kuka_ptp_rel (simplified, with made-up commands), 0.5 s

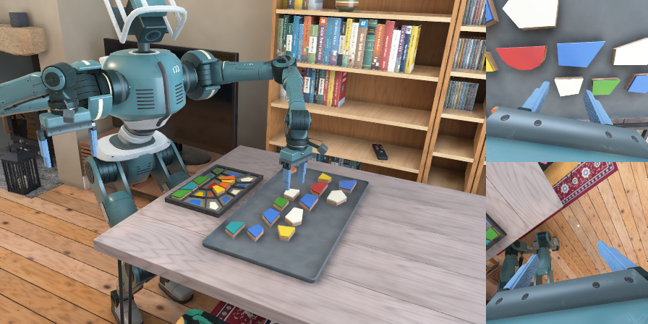R joints 122 96 -97 136 -74 109 -137, 260 -362 207, 0 0 -100, 0 -100 0, 110. L joints 101 36 -118 82 -78 70 46, 532 222 54, 0 0 -100, 7 -100 0, 66. Torso joints 261. Base. Camera 1280 -700 621, -67 63 -39, 67 74 2

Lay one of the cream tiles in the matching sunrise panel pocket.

L: PTP_REL {A1 -2.10, A2 -0.47, A3 -0.40, A4 -0.82, A5 -1.06, A6 -1.83, A7 0.04}
